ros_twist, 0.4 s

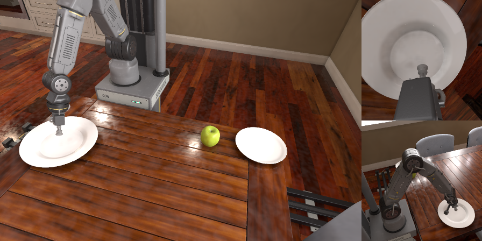R 505 -56 47, 33 -4 -94, 67 -70 26, 40. Base. Camera 973 505 637, -75 -16 -64, -25 97 5

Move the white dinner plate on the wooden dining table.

twist: {linear: {x: 0.009, y: -0.005, z: -0.055}, angular: {x: 0.02, y: 0.57, z: 0.21}}
gripper: {position: 0.000}
cmd_vel: {linear: {x: 0.000, y: 0.000}, angular: {z: 0.000}}
